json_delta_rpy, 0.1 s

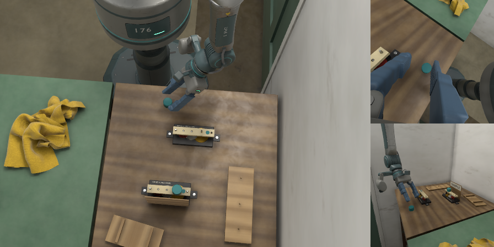R 389 28 71, 6 -62 -78, -100 -10 0, 47. Base. Camera 925 -16 1315, -32 6 -94, 18 98 0

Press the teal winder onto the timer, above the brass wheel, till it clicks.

{"arm": {"position": {"x": -3.0, "y": -1.7, "z": -5.2}, "rotation": {"roll": -2.3, "pitch": -0.2, "yaw": 0.5}, "grip": 0.55}}
